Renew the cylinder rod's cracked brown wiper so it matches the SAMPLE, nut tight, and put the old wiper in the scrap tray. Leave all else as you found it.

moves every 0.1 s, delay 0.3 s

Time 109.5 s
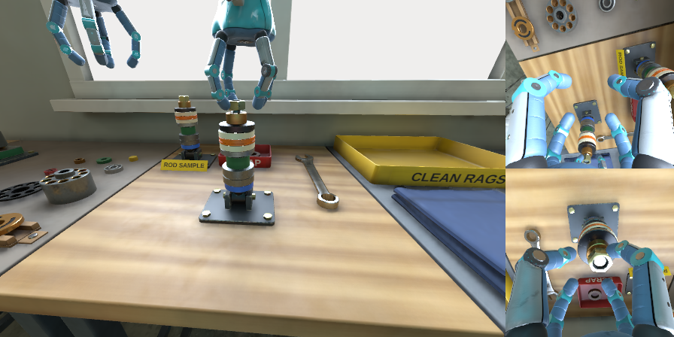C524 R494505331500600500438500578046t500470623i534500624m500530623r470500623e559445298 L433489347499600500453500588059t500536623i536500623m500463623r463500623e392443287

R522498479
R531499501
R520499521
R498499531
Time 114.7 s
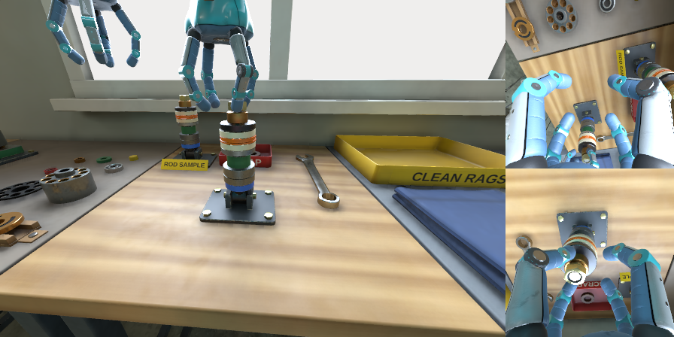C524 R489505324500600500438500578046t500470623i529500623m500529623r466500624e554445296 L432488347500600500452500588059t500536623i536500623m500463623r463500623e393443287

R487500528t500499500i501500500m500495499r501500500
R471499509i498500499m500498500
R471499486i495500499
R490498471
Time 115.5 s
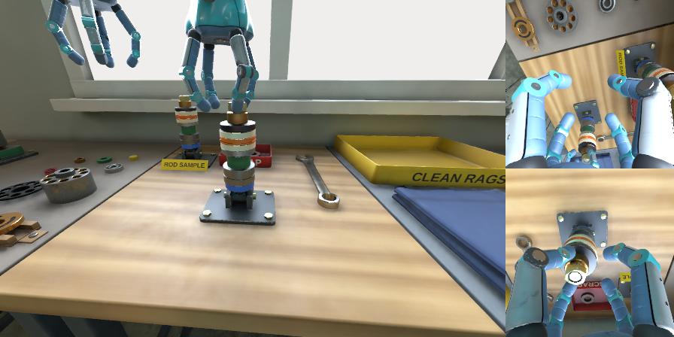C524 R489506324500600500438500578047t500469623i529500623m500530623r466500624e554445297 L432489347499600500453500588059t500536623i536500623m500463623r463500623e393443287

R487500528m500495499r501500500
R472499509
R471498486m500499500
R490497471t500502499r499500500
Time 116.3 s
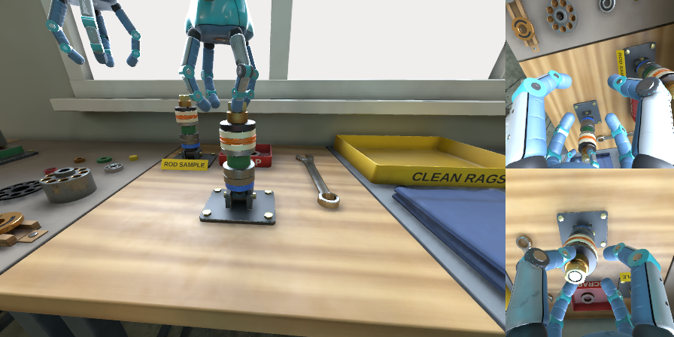C524 R489505324500600500438500578046t500470623i530500623m500529623r466500624e554445297 L432488347500600500452500588059t500536623i536500623m500463623r463500623e393443287

R487500529r501500500
R471499509
R471499486i495500499
R490498471e501488496
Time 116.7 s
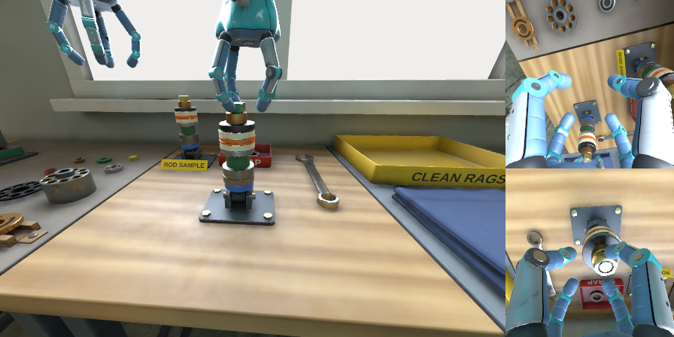C524 R495506329500600499438500578046t500471623i534500624m500531624r470500623e561444297 L432489347499600500453500588059t500536623i536500623m500463623r463500623e392443287

R512498470t500505499e522484498 L500498498
R529498489t500501500
R530498511r505500499
R510499527r502500500
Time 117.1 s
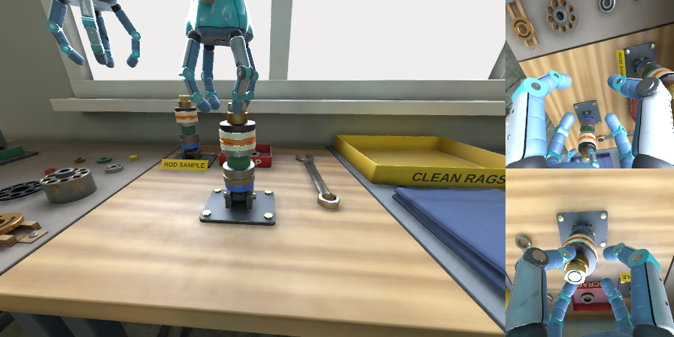C524 R489506324500600500438500578046t500470623i530500623m500530624r466500624e554445296 L432489347499600500453500588059t500536623i536500623m500463623r463500623e393443287

R487500528
R471499509
R471499486
R489498471
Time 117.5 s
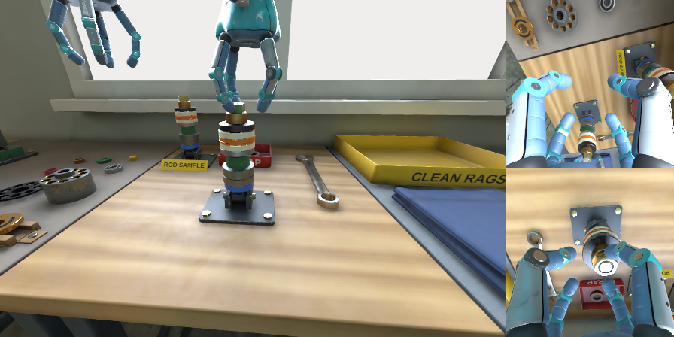C524 R495506329500600499438500578046t500470623i534500624m500530624r471500623e561444297 L433489347499600500453500588059t500536623i536500623m500463623r463500623e392443287

R512498469e523485498
R529499488r503500499
R530498512r505500498
R509499528r502500499
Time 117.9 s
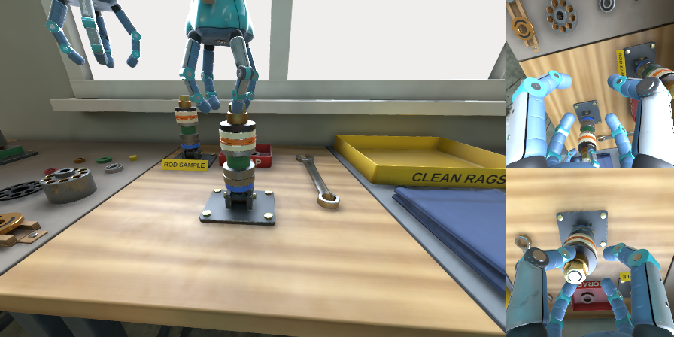C524 R489506324500600500438500578046t500470623i530500623m500530624r466500624e554445297 L432489347500600500452500588059t500536623i536500623m500463623r463500623e393443287

R487500529
R471498510
R471499485
R490498471e501490497
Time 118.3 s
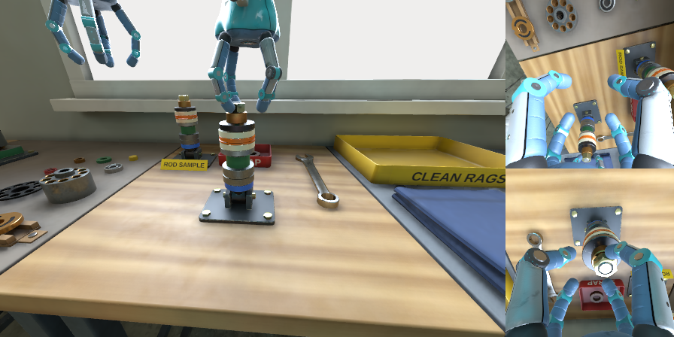C524 R495506329500600499438500578047t500470623i534500624m500531624r471500623e561444297 L433488347499600500453500588059t500536623i536500623m500463623r463500623e392443287

R510498470t500505499e521485498
R517499489t500501500
R509498511
R502499515
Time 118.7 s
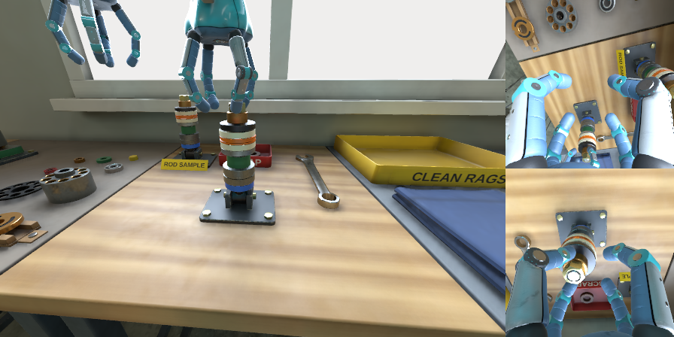C524 R489506324500600500438500578046t500470623i530500623m500530624r466500624e554445296 L433489347500600500453500588059t500536623i536500623m500463623r463500623e393443287

R500499506
R501498500
hold
Rt500505500i496500500m500495500r504500500
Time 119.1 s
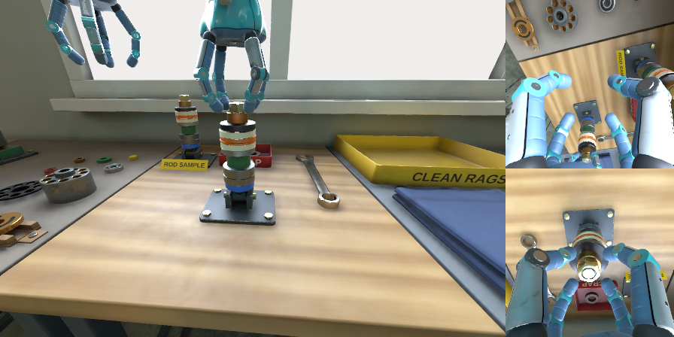C524 R492506326500600500438500579046t500470623i529500623m500530624r470500623e558444297 L433489347499600500453500588059t500536623i536500623m500463623r463500623e393443287

Rt500506500i495500500m500494500
Rt500506500i495500500m500494500r504500500
Rt500506500i495500500m500494500r504500500
Rt500506500i495500500m500494500r504500500
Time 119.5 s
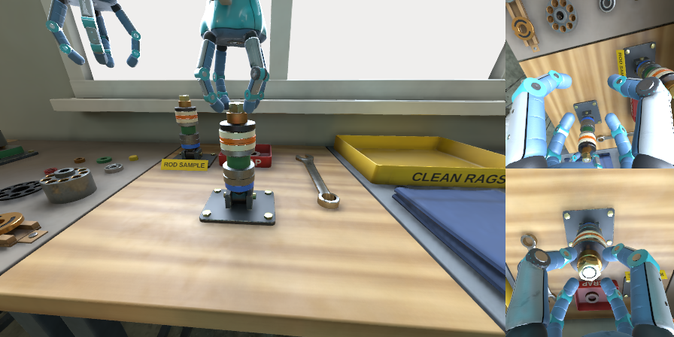C524 R492506326500600500438500579041t500473623i528500623m500528624r472500623e557444297 L433489347499600500453500588059t500536623i536500623m500463623r463500623e393443287

Rt500506500i495500500m500494500r504500500
Rt500506500i495500500m500494500r504500501
Rt500501499i495500500m500494499r504500500
Rt500500499i495500500m500499499r505500500
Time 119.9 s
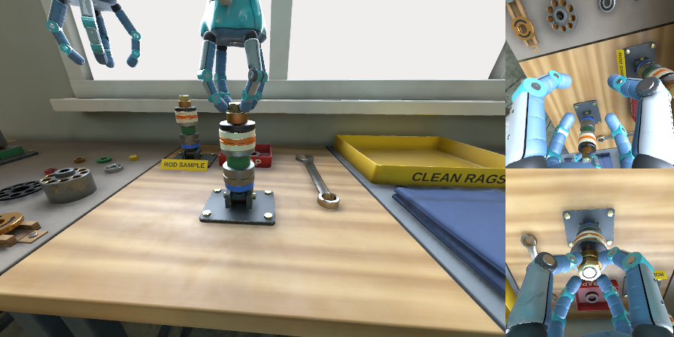C524 R492506326500600500438500579027t500480624i522500623m500521624r477500623e557444297 L433489347499600500453500588059t500536623i536500623m500463623r463500623e393443287

Ri494500500r506500500
Ri499500500r505500500
Rt500502499i497500499m500496499r502500499
Rt500517492i477500486m500476487r522500487
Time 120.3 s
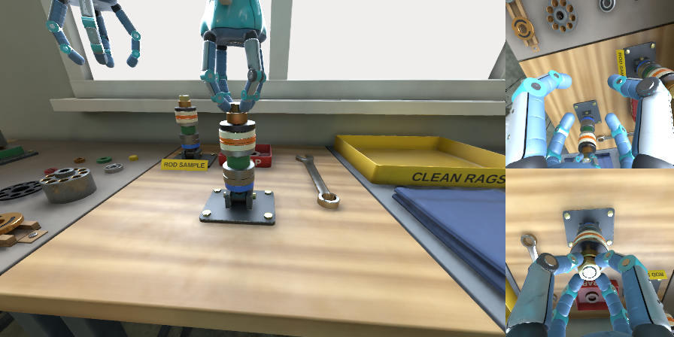C524 R492506326500600500438500579025t500480624i517500624m500519624r481500623e557444297 L433489347499600500453500588059t500536623i536500623m500463623r463500623e393443287

Rt500527483i463500471m500463472r535500472
R500499499500502500500t500527482i462500469m500462470r536500471
R501498499500514500500i464500470
R501498500501527500500t500527481i464500468m500462469r538500468
R501498500501536500500t500529478i461500463m500459463r541500462
R502497500500540500500t500532474i459500457m500457457r544500455e497490496
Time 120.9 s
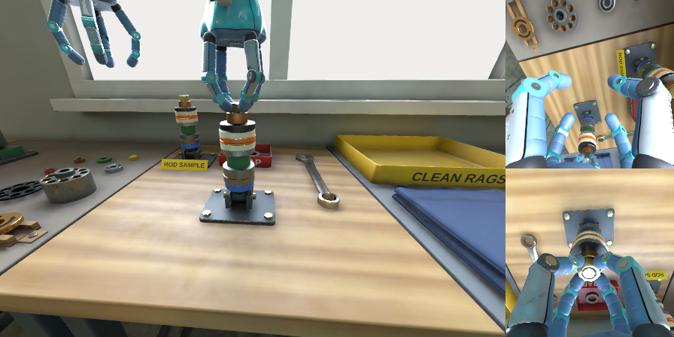C524 R492506326500600500439500579020t500483622i514500623m500517623r483500623e557444297 L433489347499600500453500588059t500536623i536500623m500463623r463500623e393443287

R502497500500538500500t500533473i458500454m500456454r545500452
R502497499500534500500
R502497499500528500500r544500454
R501497499500524500500
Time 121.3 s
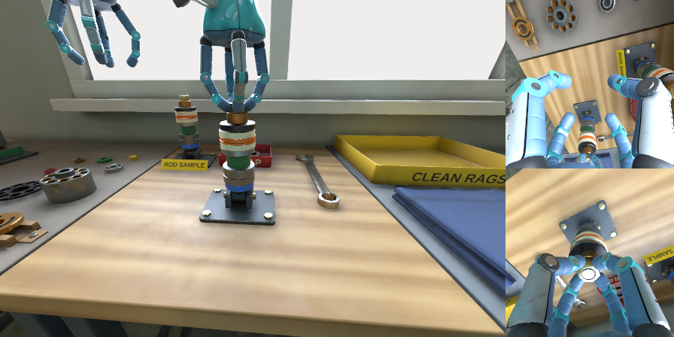C524 R492506326500600500481500598019t500484622i513500622m500517622r483500623e556442296 L433489347499600500453500588059t500536623i536500623m500463623r463500623e393443287

R501497499500520500500
R501497499500517500500
R501497499500511500500t500531475
hold
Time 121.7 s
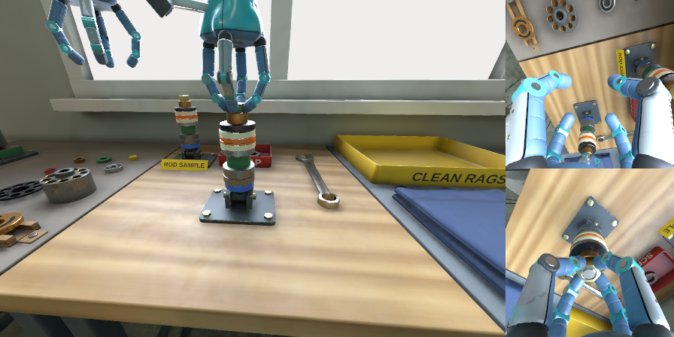C524 R492506326500600500522500598018t500485621i514500622m500516622r483500622e556440295 L433489347499600500453500588059t500536623i536500623m500463623r463500623e393443287

hold
Rt500525482i463500468m499463469r538500468
Rt500509495i485500492m500485492r516500492
Rt500499500i500500501m500501500r499500500
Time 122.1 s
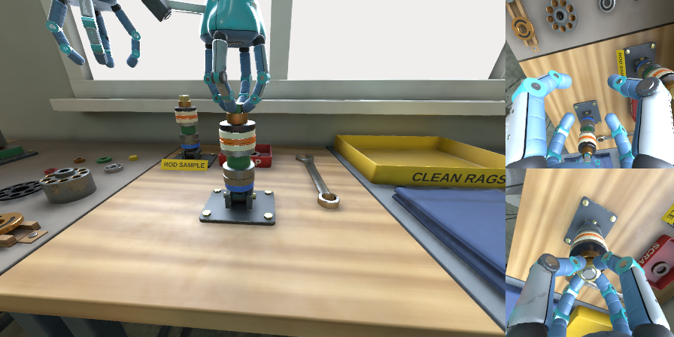C524 R492506327500600500535500594018t500485621i514500622m500516622r483500623e555440295 L433489347499600500453500588059t500536623i536500623m500463623r463500623e393443287

Rt500498500i501500500m500502500r498500500
Rt500497500i502500500m500503500r497500500
Rt500497500i502500499m500503500r497500500
Rt500487501i515500499m500512500r488500500
Rt500483501i523500498m500517500r484500500
Ri518500499
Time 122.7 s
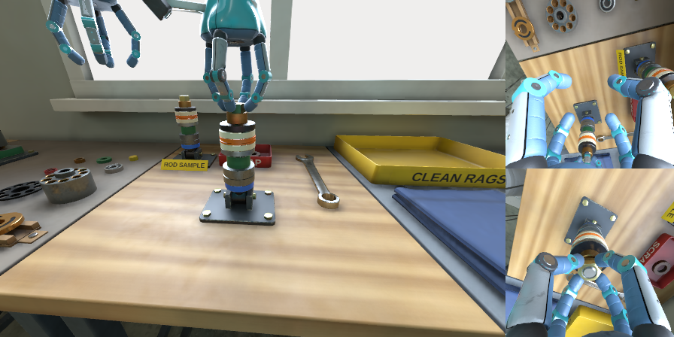C524 R492506327500600500536500593024t500482622i518500624m500519623r480500623e556440295 L433489347499600500453500588059t500536623i536500623m500463623r463500623e393443287

Ri509500500
Ri502500501
Ri499500501
R500497499
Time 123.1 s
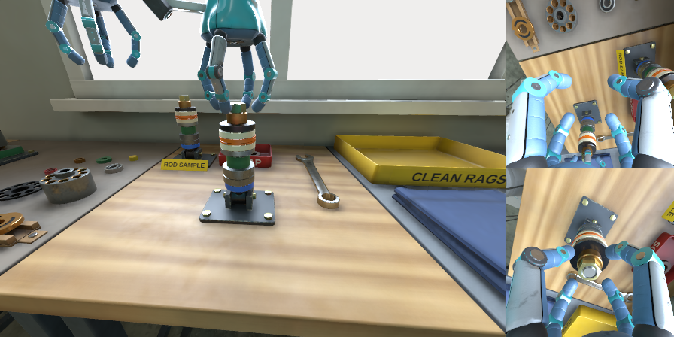C524 R492506327500600500537500593053t500466623i535500622m500533623r467500623e556440295 L433489347499600500452500588059t500536623i536500623m500463623r463500623e393443287

R500487499i499500500
R501476498e501487494
R506469494
R514469489
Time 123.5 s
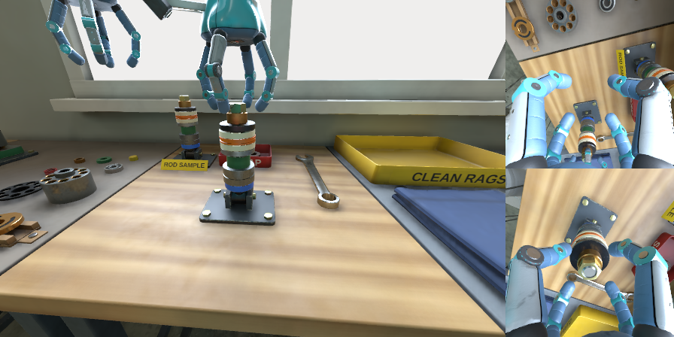C524 R492505327501600500537500593059t500464623i537500623m500537623r464500623e555440295 L433489347499600500453500588059t500536623i536500623m500463623r463500623e393443287

R527478480
R538488472
R544493467e549482486
R544495467e548484483
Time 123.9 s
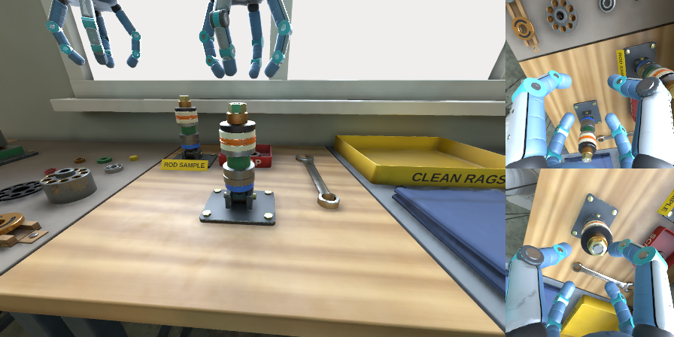C524 R497494323500600500537500593059t500464623i537500623m500537623r464500623e559433292 L433489347499600500453500588059t500536623i536500623m500463623r463500623e393443287

R544495467
R544495467
R544495467
R542495468
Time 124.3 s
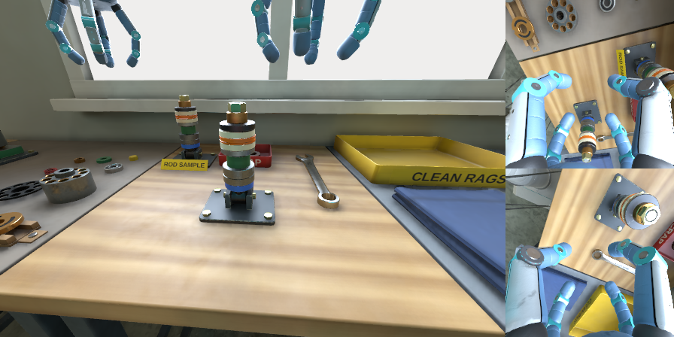C524 R515491310500600500537500593059t500464623i537500623m500537623r464500623e579425287 L433488347499600500453500588059t500536623i536500623m500463623r463500623e393443287

R535496473e534497476
R526497480
R513498489
hold
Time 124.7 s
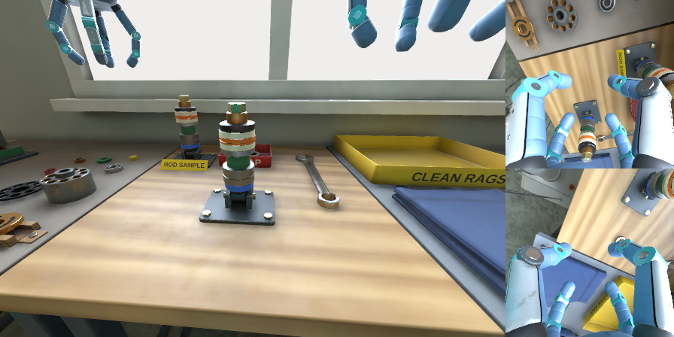C524 R534490297500600500537500593059t500464623i537500623m500537623r464500623e599423277 L433489347499600500453500588059t500536623i536500623m500463623r463500623e393443287

hold
hold
hold
hold
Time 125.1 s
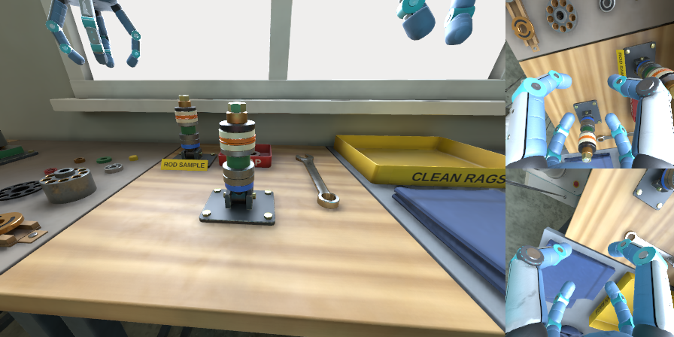C524 R539489293500600500537500593059t500464623i537500623m500537623r464500623e606423272 L433488347499600500453500588059t500536623i536500623m500463623r463500623e393443287

hold
hold
hold
hold
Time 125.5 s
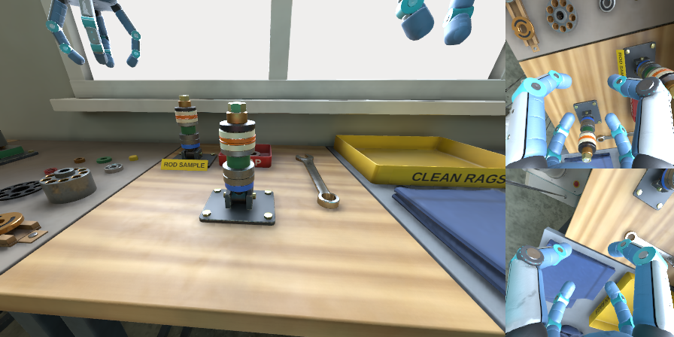C524 R539489293500600500537500593059t500464623i537500623m500537623r464500623e606423272 L433488347499600500453500588059t500536623i536500623m500463623r463500623e393443287

hold
hold
hold
hold
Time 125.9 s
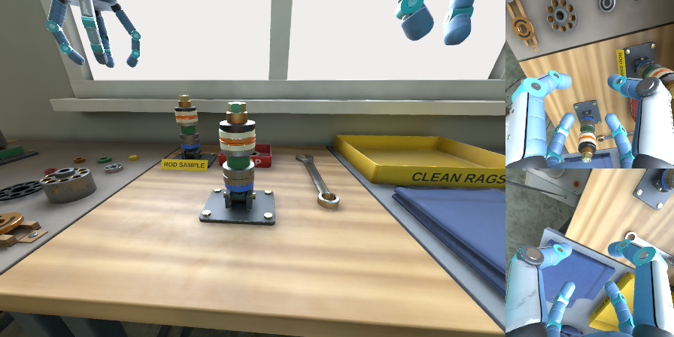C524 R539489293500600500537500593059t500464623i537500623m500537623r464500623e606423272 L433488347499600500453500588059t500536623i536500623m500463623r463500623e393443287

done
